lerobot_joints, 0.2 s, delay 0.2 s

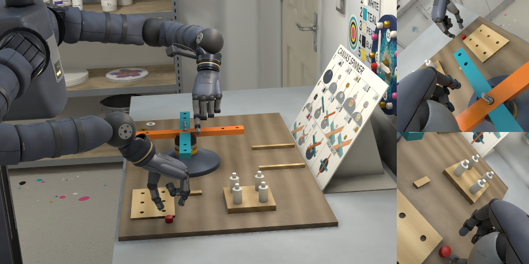R joints -47 73 33 128 62 -49 16, 398 -374 910, 0 0 -100, 96 27 0, 19, tips 15 23 124, 15 70 125, 6 44 75, -10 40 67, -22 39 59. L joints 78 20 -80 87 102 -66 -35, 483 -56 977, -7 0 -100, 13 99 -1, 70, tips 15 12 123, 15 -102 125, 6 -43 75, -10 -40 67, -21 -39 61. Torso joints 710. Base. Camera 408 -1687 1569, 4 93 -35, 100 -6 -4
{"right_j1.pos": -47.4, "right_j2.pos": 73.2, "right_j3.pos": 32.7, "right_j4.pos": 127.9, "right_j5.pos": 61.5, "right_j6.pos": -48.6, "right_j7.pos": 16.0, "right_grip.pos": 19, "right_thumb_x.pos": 15.1, "right_thumb_y.pos": 23.3, "right_thumb_z.pos": 124.1, "right_index_x.pos": 15.4, "right_index_y.pos": 70.3, "right_index_z.pos": 125.5, "right_middle_x.pos": 6.3, "right_middle_y.pos": 43.7, "right_middle_z.pos": 74.7, "right_ring_x.pos": -9.7, "right_ring_y.pos": 40.4, "right_ring_z.pos": 66.5, "right_little_x.pos": -21.7, "right_little_y.pos": 39.2, "right_little_z.pos": 59.2, "left_j1.pos": 77.8, "left_j2.pos": 20.0, "left_j3.pos": -79.9, "left_j4.pos": 87.2, "left_j5.pos": 102.2, "left_j6.pos": -65.6, "left_j7.pos": -34.9, "left_grip.pos": 73, "left_thumb_x.pos": 14.7, "left_thumb_y.pos": 11.9, "left_thumb_z.pos": 123.1, "left_index_x.pos": 15.0, "left_index_y.pos": -102.1, "left_index_z.pos": 124.9, "left_middle_x.pos": 6.3, "left_middle_y.pos": -43.5, "left_middle_z.pos": 74.9, "left_ring_x.pos": -9.9, "left_ring_y.pos": -40.3, "left_ring_z.pos": 66.9, "left_little_x.pos": -21.1, "left_little_y.pos": -38.6, "left_little_z.pos": 60.9, "t1.pos": 709.6, "forward.pos": 0.0, "left.pos": 0.0, "turn_left.pos": 0.0}

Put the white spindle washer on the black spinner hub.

{"right_j1.pos": -47.4, "right_j2.pos": 73.2, "right_j3.pos": 32.8, "right_j4.pos": 128.0, "right_j5.pos": 61.5, "right_j6.pos": -48.6, "right_j7.pos": 16.0, "right_grip.pos": 20, "right_thumb_x.pos": 14.9, "right_thumb_y.pos": 22.7, "right_thumb_z.pos": 124.5, "right_index_x.pos": 15.0, "right_index_y.pos": 70.1, "right_index_z.pos": 125.7, "right_middle_x.pos": 5.5, "right_middle_y.pos": 43.7, "right_middle_z.pos": 74.2, "right_ring_x.pos": -9.7, "right_ring_y.pos": 40.4, "right_ring_z.pos": 66.8, "right_little_x.pos": -21.5, "right_little_y.pos": 39.2, "right_little_z.pos": 59.2, "left_j1.pos": 79.4, "left_j2.pos": 20.8, "left_j3.pos": -78.4, "left_j4.pos": 88.4, "left_j5.pos": 103.5, "left_j6.pos": -67.7, "left_j7.pos": -34.1, "left_grip.pos": 64, "left_thumb_x.pos": 14.7, "left_thumb_y.pos": 3.9, "left_thumb_z.pos": 124.1, "left_index_x.pos": 15.0, "left_index_y.pos": -98.1, "left_index_z.pos": 124.9, "left_middle_x.pos": 6.0, "left_middle_y.pos": -43.0, "left_middle_z.pos": 75.5, "left_ring_x.pos": -9.9, "left_ring_y.pos": -40.6, "left_ring_z.pos": 66.9, "left_little_x.pos": -21.1, "left_little_y.pos": -38.9, "left_little_z.pos": 59.4, "t1.pos": 709.6, "forward.pos": -0.1, "left.pos": 0.0, "turn_left.pos": 0.0}
